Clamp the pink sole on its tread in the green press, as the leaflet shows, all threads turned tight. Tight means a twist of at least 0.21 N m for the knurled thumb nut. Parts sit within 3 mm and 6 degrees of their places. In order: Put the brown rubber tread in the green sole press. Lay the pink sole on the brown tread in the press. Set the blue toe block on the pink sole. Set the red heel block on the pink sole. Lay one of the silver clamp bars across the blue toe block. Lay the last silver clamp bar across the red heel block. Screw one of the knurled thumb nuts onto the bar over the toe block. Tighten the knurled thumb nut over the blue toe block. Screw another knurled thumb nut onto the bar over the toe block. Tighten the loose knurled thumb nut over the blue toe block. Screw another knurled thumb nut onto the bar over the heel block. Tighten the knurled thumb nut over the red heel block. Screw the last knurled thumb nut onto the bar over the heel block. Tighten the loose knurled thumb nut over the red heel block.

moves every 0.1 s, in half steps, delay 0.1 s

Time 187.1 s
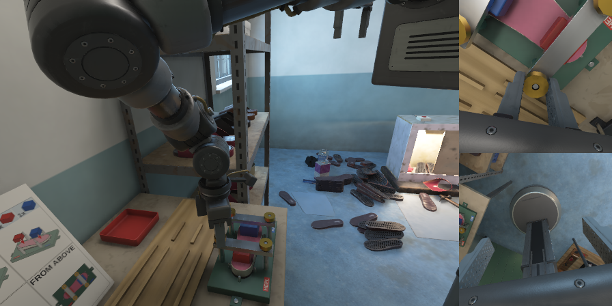C523 R596491449500600500588500548110e654387445 L490600355500600500506500400027e469492311

L502500500502616501500
L502500500500616502500
L502500500500616500500
L502500500500618500500
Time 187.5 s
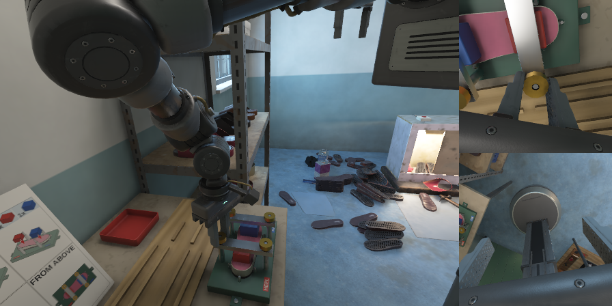C523 R597491449500600500588500548110e654387445 L490600355500600500429500429027e469492311

L502500500500618500500
L501500498500618500500
L501500498500616500500e497494503
L501500498500616500500
